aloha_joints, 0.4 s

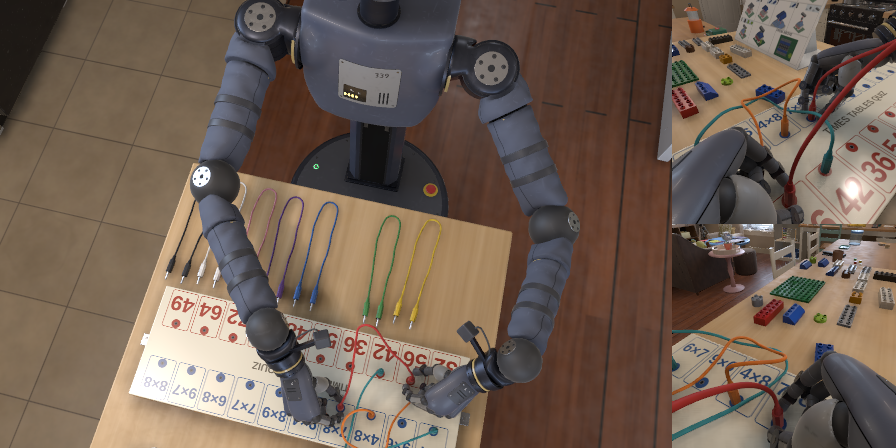R joints 78 6 -68 48 77 -48 38, 730 78 53, -10 58 -81, 99 16 0, 6, tips 14 33 124, 16 63 126, 6 45 63, -10 42 56, -22 42 51. L joints 60 37 -36 68 88 -74 4, 653 204 53, -22 -54 -81, -92 38 0, 10, tips 15 -29 125, 15 -64 125, 6 -43 72, -10 -40 67, -21 -39 59. Torso joints 645. Base. Camera 854 120 1291, -36 -10 -93, -23 97 -1
[1.039, 0.643, -0.632, 1.193, 1.544, -1.290, 0.075, 0.10, 0.015, -0.029, 0.125, 0.015, -0.064, 0.125, 0.006, -0.043, 0.072, -0.010, -0.040, 0.067, -0.021, -0.039, 0.059, 1.361, 0.105, -1.189, 0.838, 1.338, -0.836, 0.665, 0.06, 0.014, 0.033, 0.124, 0.016, 0.063, 0.126, 0.006, 0.045, 0.063, -0.010, 0.042, 0.056, -0.022, 0.042, 0.051, 0.645, 0.000, 0.000, 0.000]

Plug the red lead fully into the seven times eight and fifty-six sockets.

[1.066, 0.646, -0.626, 1.184, 1.551, -1.315, 0.073, 0.10, 0.015, -0.029, 0.125, 0.015, -0.064, 0.126, 0.006, -0.045, 0.078, -0.010, -0.040, 0.068, -0.021, -0.039, 0.059, 1.382, 0.131, -1.179, 0.877, 1.338, -0.866, 0.679, 0.08, 0.014, 0.031, 0.124, 0.015, 0.063, 0.126, 0.006, 0.044, 0.072, -0.010, 0.040, 0.064, -0.021, 0.040, 0.057, 0.645, 0.000, 0.000, 0.000]
